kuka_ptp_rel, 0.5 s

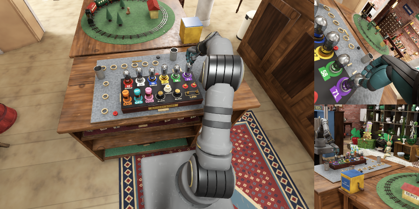R joints 12 43 -11 74 47 38 -64, 629 -126 166, 3 -1 -100, 97 26 3, 11, tips 12 28 104, 18 51 105, 3 51 102. Torso joints 520. Base. Head -9 56. Camera 5 149 725, 55 -8 -83, -15 -99 0

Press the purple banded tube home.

PTP_REL {A1 -5.36, A2 -6.45, A3 -2.46, A4 1.69, A5 -4.38, A6 1.71, A7 7.75}
GRIP(0.7)
SET_middle({middle_x 0.0, middle_y -1.1, middle_z -0.7})
